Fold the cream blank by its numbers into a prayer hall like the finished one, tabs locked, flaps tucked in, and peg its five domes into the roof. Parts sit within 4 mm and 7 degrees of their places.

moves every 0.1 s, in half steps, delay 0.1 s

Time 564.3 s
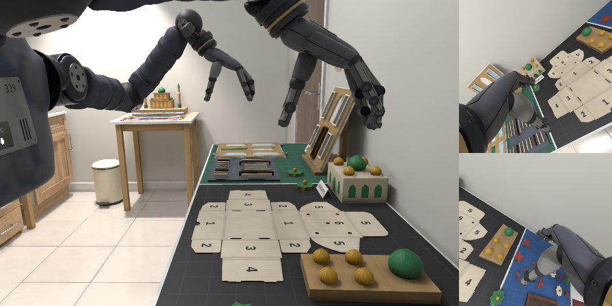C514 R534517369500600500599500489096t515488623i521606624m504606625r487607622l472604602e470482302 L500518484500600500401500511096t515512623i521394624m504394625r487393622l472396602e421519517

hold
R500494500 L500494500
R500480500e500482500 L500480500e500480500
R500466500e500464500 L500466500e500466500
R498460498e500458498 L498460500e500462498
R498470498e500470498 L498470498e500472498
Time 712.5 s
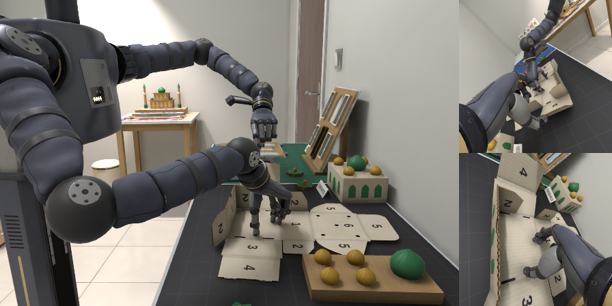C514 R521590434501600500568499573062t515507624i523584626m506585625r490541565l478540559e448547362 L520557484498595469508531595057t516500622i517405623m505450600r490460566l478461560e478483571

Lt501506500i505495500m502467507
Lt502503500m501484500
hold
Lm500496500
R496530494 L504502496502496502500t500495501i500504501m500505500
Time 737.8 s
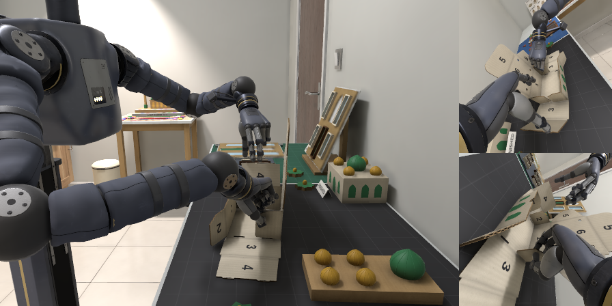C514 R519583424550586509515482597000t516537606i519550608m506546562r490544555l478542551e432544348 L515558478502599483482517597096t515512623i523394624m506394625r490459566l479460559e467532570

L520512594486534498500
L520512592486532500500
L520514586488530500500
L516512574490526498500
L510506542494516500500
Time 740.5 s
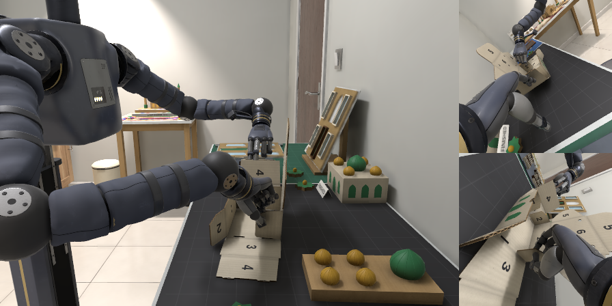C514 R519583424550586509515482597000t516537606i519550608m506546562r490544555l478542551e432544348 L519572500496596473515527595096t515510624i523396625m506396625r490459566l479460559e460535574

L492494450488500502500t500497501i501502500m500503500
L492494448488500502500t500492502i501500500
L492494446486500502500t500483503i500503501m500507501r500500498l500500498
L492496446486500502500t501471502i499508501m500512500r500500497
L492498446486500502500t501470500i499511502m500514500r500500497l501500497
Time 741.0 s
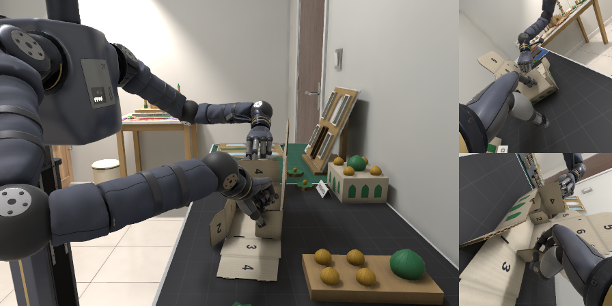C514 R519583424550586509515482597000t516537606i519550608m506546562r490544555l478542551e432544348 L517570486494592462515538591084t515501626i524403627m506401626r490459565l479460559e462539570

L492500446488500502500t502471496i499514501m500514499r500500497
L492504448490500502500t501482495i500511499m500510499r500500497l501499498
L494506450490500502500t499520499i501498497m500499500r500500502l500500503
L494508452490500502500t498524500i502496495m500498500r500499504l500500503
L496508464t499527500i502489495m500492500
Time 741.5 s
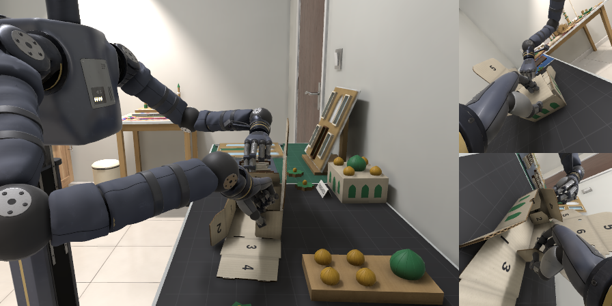C514 R519583424550586509515482597000t516537606i519550608m506546562r490544555l478542551e432544348 L514569472492588453514548587035t516469624i523420627m506419625r490459562l479460556e463545563

L496510478496500500500t500507499i501498497m501500500r500500502l500500502
L498510486496500500500t500504500i500499501m501497500
L500510486t500498500i499504502m500501500r500501501l500501501
L500510486496500500500t500499500i499503502
L498510486t500496500i499505501m500503501e502502494
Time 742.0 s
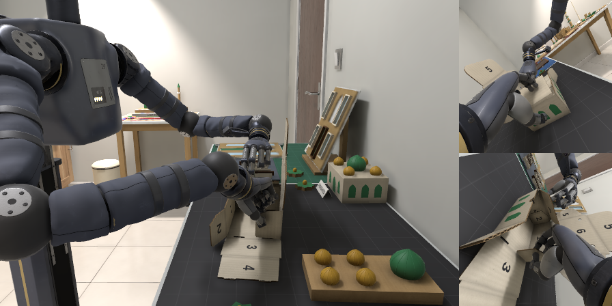C514 R519583424550586509515482597000t516537606i519550608m506546562r490544555l478542551e432544348 L513571466492585449514552584063t515492624i524413624m507415625r490459566l479461560e463548559

L498512486506500500500t500492500i500505500m500503500r500500499l500500499
L500512488516500498500t501482498i499509499m500507499r500500497l500500497
L500510486520500496500t502471494i499515498m500514497l501500497
L500510488522500496500t502470492i499517498m499516497r500500497l501499497
L500510490524500496500t501485497i500510499m500510499r500500497l501499497
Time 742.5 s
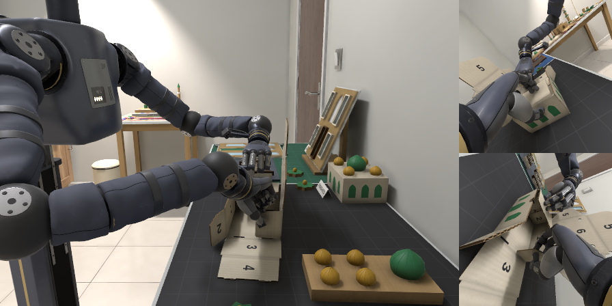C514 R519583424550586509515482597000t516537606i519550608m506546562r490544555l478542551e432544348 L513574462493589455515545588037t516475623i523424624m506423624r490460564l479461557e465547557

Rt507520490 L500512492524500496500t499496500i500505500m500504501
L498510494526500496500t497508503i500499501m500498502r500500497l500500498
L498512496526500496500t498506502
L500516498524500496500t500500499i500499500m500500499r500500501l501500500
L502514500522500496500t502494498i500502499m500503498l500500501
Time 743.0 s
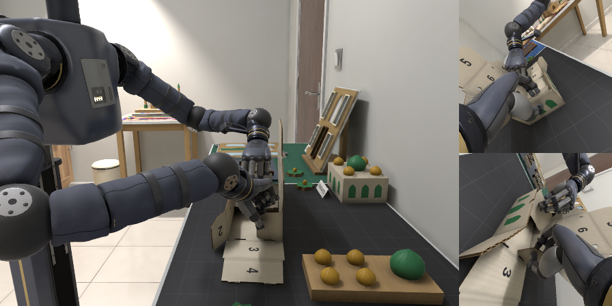C514 R520583424549587508515482597000t521536606i519550608m506546562r490544555l478542551e432544348 L513577461496597476516524596026t515471623i523431625m506430624r491460560l479460554e471543555

L500512502520500496500i500503499m500503499
L500510502520500496500t499506502i501498501m500497502r499500505l500501505
L500508502514500498500t499504502i500500501m500499502r499500504l500501504
Lt499501501m500500501r500499500l500500501
Lt499505501i500501500m500501500r500500501l500500501
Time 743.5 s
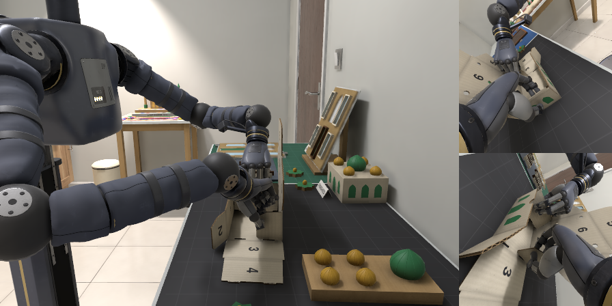C514 R520583424549587508515482597000t521536606i519550608m506546562r490544555l478542551e432544348 L513580462499600493516507598028t516472623i524429625m506429625r490460565l479461558e475540553

Lm500500501
R502502500500500500500 Lt500499501i500499501
Rt503519490i506481481 L500502500502498500500i500499500r500500501
R504500500 L500504500t500495500
R506500500 L498504502502496500500t500495500
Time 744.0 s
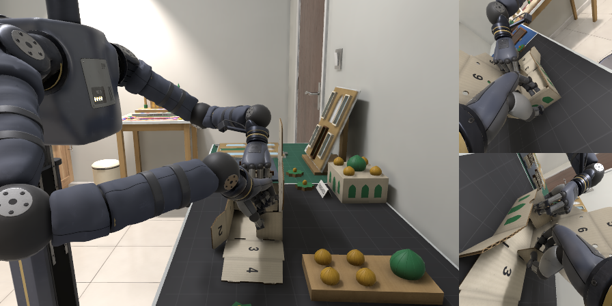C514 R520583424549587508515482597000t521536606i519550608m506546562r490544555l478542551e433544348 L513580462499600494515506599029t515472625i524428626m506429626r490460566l479461559e475540553

R506498500 L498504502502496500500t500494498i500505499m500505498
R504500500 L498504502502496500500r500500498l500500499
L498504502504498500500t500496499i500505500m500505499l500499498
L498502500504498500500t501496499r500499498
L496502496502496500500t501495498m500504499r500499498
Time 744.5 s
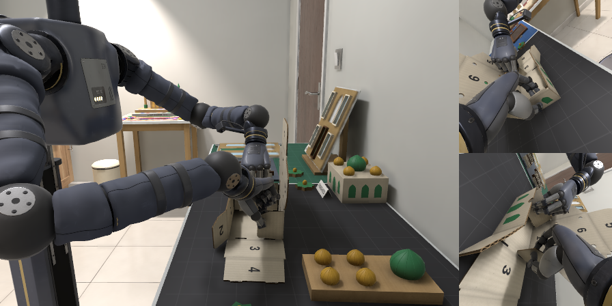C514 R520583424549587508515482597000t521536606i519550608m506546562r490544555l478542551e433544348 L512581463499600496512504599020t515467623i524431625m506432625r490460564l478461558e475540553

Lt501493498i499504499m500505499l501500499
Lt501491498i499504499
Lt501490498i499505499m500505499r500500499l501500499
Rt502519489 Lt501489497l500500499
Lt502487496i500506499m500506498r500500499
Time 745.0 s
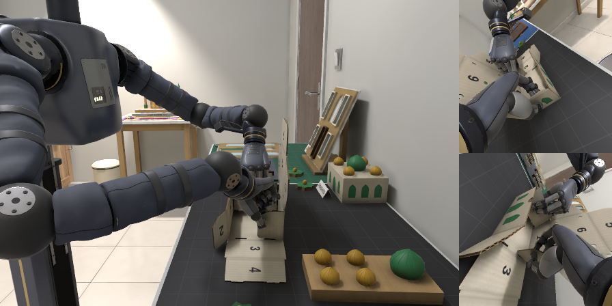C514 R520583424549587508515483597000t521536606i519550608m506546562r490544555l478542551e433544348 L512581462500600497511503599019t515466624i523433625m506433625r490459562l479460557e475540553

Lt502486496i500507499m500507498r500500499l500500499
Lt502485495i499507498m500508497
Lt502484495i499508498m500509497r500499499
Lt502483494i499509497
hold
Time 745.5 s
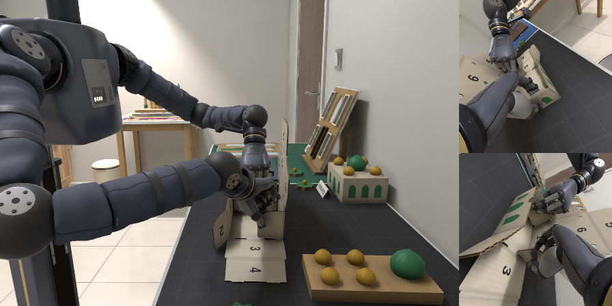C514 R520583424549587508515482597000t521536606i519550608m506546562r490544555l478542551e433544348 L512581462500600497511503599017t515465624i523434625m507434625r490459561l479460555e475540553

Rt501519490i505480480 Lt502481493i499510497m499510496r500500499l500499499
hold
Lt502479492i498510497m499511496
hold
L500502498506500498500t503477491i499512497m500512496r499500499l500500499
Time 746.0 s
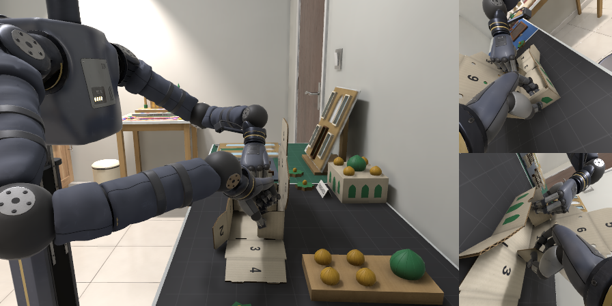C514 R520583424549587508515482597000t521536607i520550608m506546562r490544555l478542551e433544348 L512581462499600497511503599016t515465623i524434625m506434625r490459560l478459554e475540553

Rt501517491i505481481 L502502498514500498500
Rt500513494i504484485 L500502496520500498500t503476490i499512496m499513495r500499499
Rt499508497i503488488m500500499r500500499l500501499 L500504496522500498500t503475489i498513496m499513494r500499499
Rt499509497i503487488 L500504496516500498500
Rt499507498i503489490m500499500 L500504498508500498500t504473488i498512496r500500499l501500499
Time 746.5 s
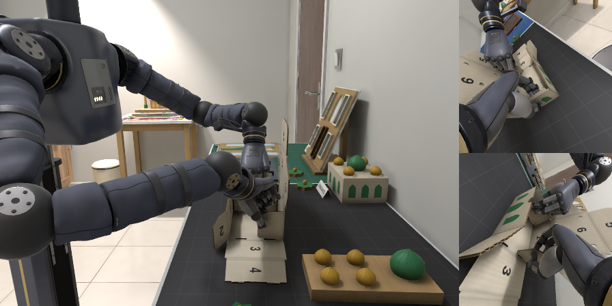C514 R520583424549587508515482597000t520536607i519550608m507546562r490544555l478542550e433544348 L512581462501600509511491599013t515464623i524436625m506436625r490458559l478459553e478538550

Rm500500501l501499501 L500502498
Rt500508497r500500501 Lt504472486i498513495m499513494r500500499
L500502500492500502500
L500500502478502504500t504470485i498514495m499514493l500499499
Rt500509496i503489490 L500496506466500504500
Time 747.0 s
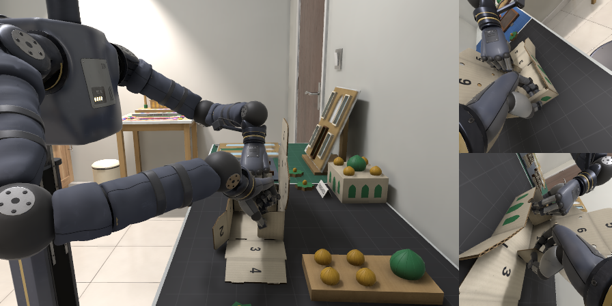C514 R520583424549587508515482597000t520536607i519550607m507545562r490543556l478542551e433544348 L512581462501599511511489599012t515463623i523436624m506436625r490458558l479459553e479537549

Rt500512494i504487488 L502496508462500504500t504471485i498516494m500516493r500499499
Rt500514493i504485486 L502496506470500502500
Rt500516492i504484485 L502498502484500502500t504471485i498519493m499517492r500499499
Rt500514493i504485487 L500498498498500500500
Rt500516492i504484485 L500500496510500500500t504472486i497519493m499518491l500500499
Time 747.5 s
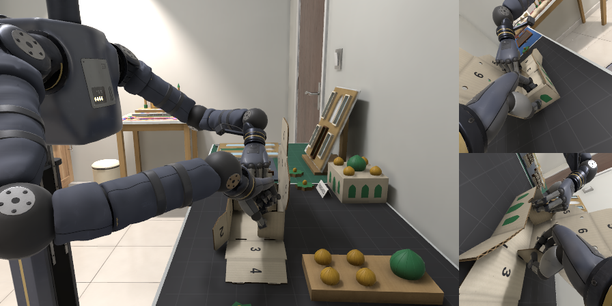C514 R520583424549587508515482597000t520536607i519550607m507545562r490543556l478542551e433544348 L512581463499599486511514598010t516460622i524435625m507436625r490457557l478458552e471542556

Rt501518490i505482483 L500500494516500498500e520484490
Rt501520488i505481481 L500502494516500498500
L500500496512500498500
hold
hold
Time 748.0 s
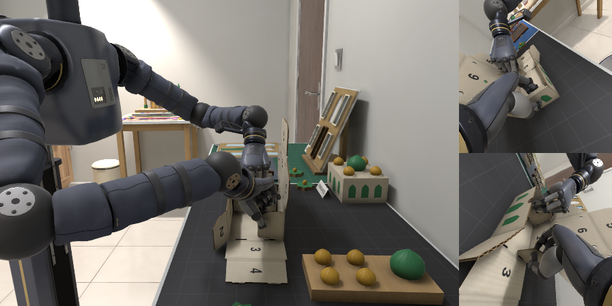C514 R520583424549587508515482597000t520536607i519550607m507545562r490543556l478542551e433544348 L512581462500600496511504599010t516461622i524436625m506437625r490457556l478458551e475539554

hold
L500502498510500500500
L500502496518500498500
L500502494522500496500
L500502496520500496500
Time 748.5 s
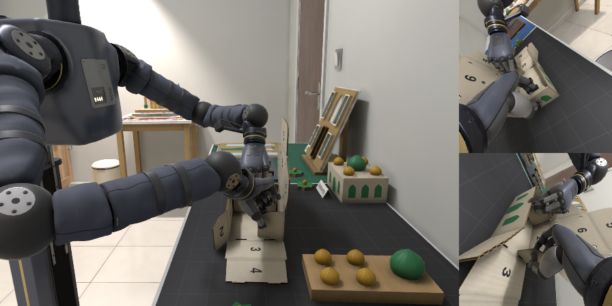C514 R520583424549587508515482597000t520536607i520550607m507545562r490543556l478542551e433544348 L512581462500600503511497599010t516462622i524437625m506437624r490457556l478458551e477538552

L500502498514500498500t504469484i498516494m499515493r500500499
hold
hold
L500502500498500500500
L500500502486500502500
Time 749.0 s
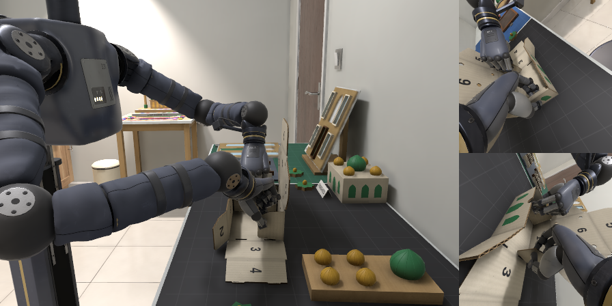C514 R520583424549587508515482597000t520536607i520550607m507545562r490543556l478542551e433544348 L512581462502599513511487599009t516462623i524438624m505438624r490457556l478458551e480537549

L500498504472500504500
L502496506464500504500
L502496506464500504500
Rt500520487 L502498504476500502500t503471485i497517493m500515492
L500498500492500502500
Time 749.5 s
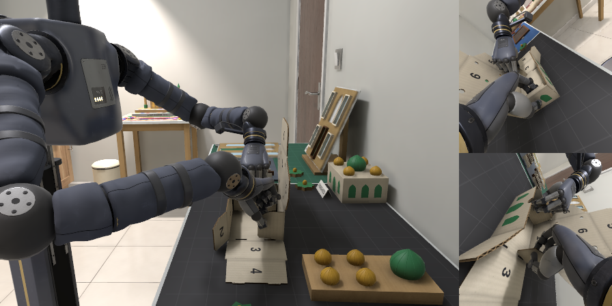C514 R520583424549587508515482597000t520536607i520550607m507545562r490543556l478542551e433544348 L512581463499599489511511599008t516460622i524437625m505438625r490457556l478458551e473541555

L500498498506500500500t503473486
L500500496512500498500
L500500496514500498500
L500502496516500498500
hold
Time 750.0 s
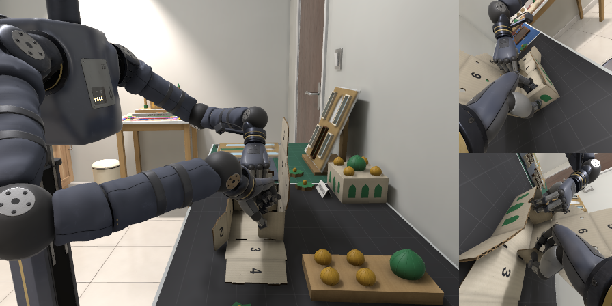C514 R520583424549587508515482597000t520536607i520550607m507545562r490543556l478542551e433544348 L512581462499600492511508599007t516460622i524437625m505438625r490457556l478458551e474540555

L500500498504500500500
hold
hold
L500502498508500498500
L500502496518500498500
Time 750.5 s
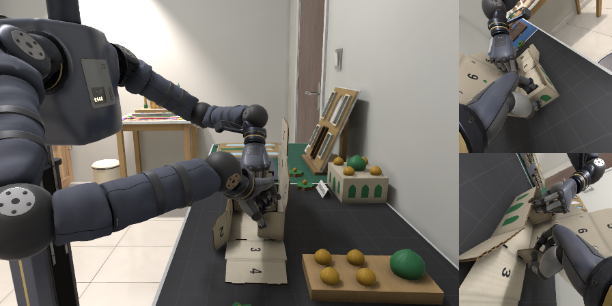C514 R520583424549587508515482597000t520536607i520550607m507545562r490543556l478542551e433544348 L512581462500600497511503599007t516460622i524437625m505438624r490457556l478458551e475539553

L500502494522500498500
L500502496520500498500
R500500500 L500502498512500498500
hold
L500500500502500500500
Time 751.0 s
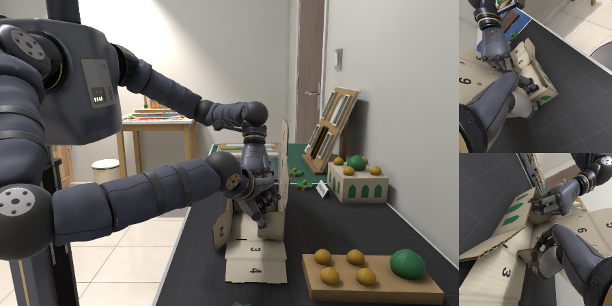C514 R520583424549587508515482597000t520536607i520550607m507545562r490543556l478542551e433544348 L512581462501599512511488599008t516461622i524438624m505439624r490457556l478458551e479537549

L500500500500500500500
L500500502486500502500
Rt498519488i504482483 L500498504470500504500
Rt498515491i504484486 L500496508464500504500
Rt498517490i504483485 L502496508466500504500
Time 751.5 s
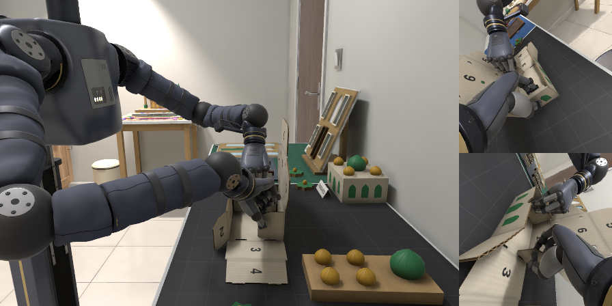C514 R520583424549587508515482597000t519536607i520550607m507545562r490543556l478542551e433544348 L512581462500600499511502599007t516461622i524438624m505439624r490457556l478458551e477539552

Rt499519488i505481483 L502496504478500502500
Rt498515491i504484486 Lt502474487i496518492
L500500496504500500500
Rt498517489i504483484 L500502496512500498500
Rt499519488i505481483 L500500496516500498500e520484490
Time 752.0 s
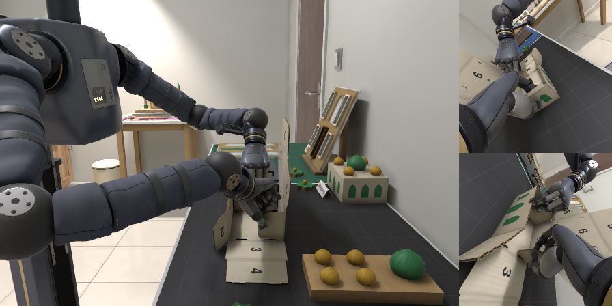C514 R521583424549587508515482597000t519536607i519550607m507545562r490543556l478542551e433544348 L512581463499599488511512599007t515460622i522438624m505438624r490457556l478458551e472541556

Rt500520487i505481482 L500500496516500498500
hold
L500500498504500500500
hold
hold
